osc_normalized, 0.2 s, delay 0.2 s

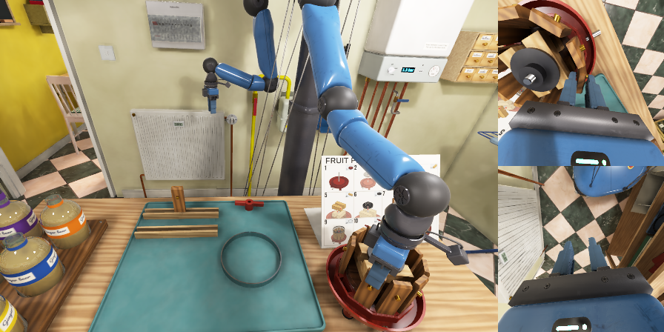R 284 -267 199, 0 0 -100, 0 100 0, 30. L 234 774 164, 0 1 -100, 92 40 1, 21. Base. Camera 625 925 617, -37 -76 -53, -91 41 5

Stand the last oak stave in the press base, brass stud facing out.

[0.000, 0.000, 0.000, 0.000, 0.000, 0.000, 0.36, 0.003, -0.006, 0.092, 0.000, 0.000, 0.000, 0.56, 0.000, 0.000, 0.000]
